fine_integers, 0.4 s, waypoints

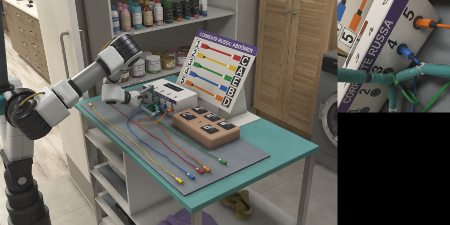R 708 68 33, 88 7 -47, -47 -4 -88, 7, tips 0 -8 162, 10 5 165, -11 4 166. Base. Camera -175 -1384 832, 49 75 -44, 83 -56 -4
70822,6778,3332,-16122,14800,-8950,733,0,-756,16159,1005,518,16544,-1060,402,16608,0,0,0

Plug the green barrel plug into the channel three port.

71889,6830,4110,-15230,14027,-9609,46,0,-553,16169,-295,-178,15992,342,-187,16008,4,-5,0
